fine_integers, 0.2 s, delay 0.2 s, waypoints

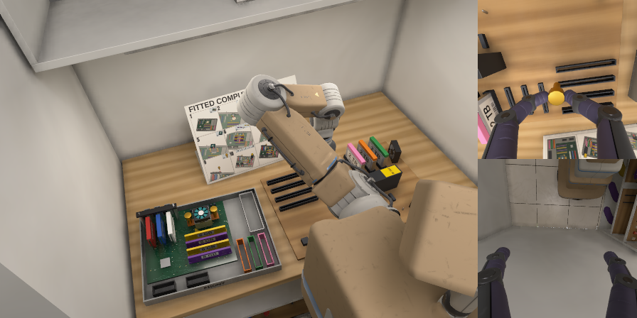R 404 -242 380, 0 0 -100, 0 100 0, 126, tips 0 -74 146, 0 74 147. L 94 546 131, 1 0 -100, -100 9 -1, 18, tips 0 16 146, 0 -19 146. Base. Camera -288 -100 1006, 14 67 -73, 95 -29 -9
40373,-24248,37992,-1,-31390,9,12610,0,-7440,14612,0,7365,14673,9407,54643,13130,-21120,23212,-134,1840,0,1635,14567,0,-1865,14610,0,0,0

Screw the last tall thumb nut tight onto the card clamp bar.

40436,-24257,37995,-6,-31391,4,12610,0,-7439,14612,0,7365,14673,1381,59180,10130,-26774,16438,5,412,0,695,14199,0,-463,14109,-23,0,-2
